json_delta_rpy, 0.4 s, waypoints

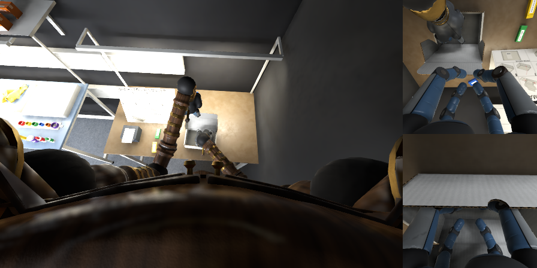R 477 -13 30, 38 -4 -92, 70 66 26, 49, tips 0 -35 178, 35 1 179, 0 34 179, -34 0 178. L 551 71 324, 17 -2 -98, -64 75 -13, 30, tips 0 25 179, 24 0 179, 0 -25 179, -24 0 179. Base. Head 2 69. Camera 87 1 1111, 36 1 -93, 3 -100 0

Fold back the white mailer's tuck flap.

{"right": {"position": {"x": 0.1, "y": -0.1, "z": -8.8}, "rotation": {"roll": 0.5, "pitch": -0.8, "yaw": 0.0}, "grip": 0.28, "thumb": {"thumb_x": 0.0, "thumb_y": -5.7, "thumb_z": 2.1}, "index": {"index_x": 5.9, "index_y": -5.1, "index_z": 3.1}, "middle": {"middle_x": 0.0, "middle_y": 0.3, "middle_z": -0.2}, "ring": {"ring_x": -0.4, "ring_y": -0.5, "ring_z": 0.2}}, "left": {"position": {"x": 1.7, "y": -0.4, "z": -10.0}, "rotation": {"roll": 0.0, "pitch": 0.1, "yaw": 0.0}, "thumb": {"thumb_x": 0.0, "thumb_y": 0.1, "thumb_z": 0.0}, "index": {"index_x": 0.1, "index_y": 0.1, "index_z": 0.0}, "middle": {"middle_x": 0.0, "middle_y": -0.1, "middle_z": 0.0}, "ring": {"ring_x": 0.7, "ring_y": 0.5, "ring_z": 0.0}}, "head": {"pan": -0.1, "tilt": 0.0}}
